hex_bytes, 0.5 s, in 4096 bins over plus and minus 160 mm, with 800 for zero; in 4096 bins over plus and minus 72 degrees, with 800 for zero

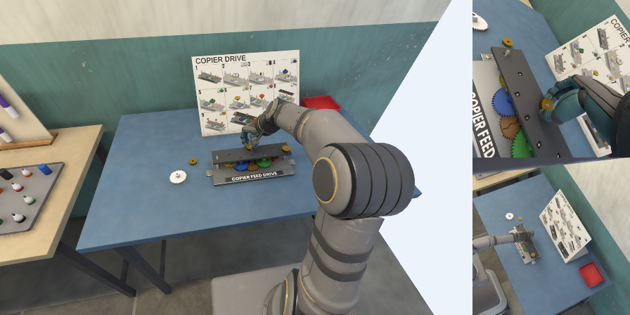R 48 501 528, 2 100 -1, -56 2 82, 19, tips 13 23 104, 20 54 105, 5 56 105. Base. Head -9 47. Camera 574, 0 73 69, 100 0 0

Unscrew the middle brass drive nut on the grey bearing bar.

8027F480B7FA7FA15FF22800800800800800800800800800800800800800800
